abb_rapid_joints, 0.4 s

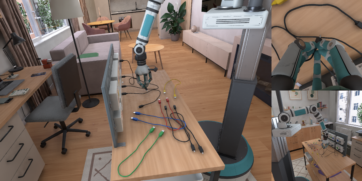R joints -33 72 85 12 26 -11, 490 314 880, -10 5 -99, 83 55 -5, 10, tips 0 -13 146, 11 -4 145, 7 10 145, -7 12 146, -12 -6 146. Torso joints 943. Base. Camera 21 1221 1410, 45 -75 -48, -88 -47 -9
MoveAbsJ [-33.4,71.9,85.0,12.5,26.5,-11.3], vmax, fine, tool0;
g_MoveTo 9.7;
Set_thumb [0.0,-12.9,145.6];
Set_index [11.4,-3.9,145.3];
Set_middle [7.2,9.7,145.2];
Set_ring [-6.6,11.8,146.2];
Set_little [-12.5,-5.9,146.3];
Set_torso [943.2];
Set_base [0.0,0.0,0.0];

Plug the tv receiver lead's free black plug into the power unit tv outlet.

MoveAbsJ [-34.3,70.0,88.7,13.8,21.0,4.9], vmax, fine, tool0;
g_MoveTo 0.0;
Set_thumb [0.0,-11.5,145.0];
Set_index [9.8,-3.2,144.3];
Set_middle [6.2,8.4,144.5];
Set_ring [-5.6,7.7,144.5];
Set_little [-8.9,-3.3,144.4];
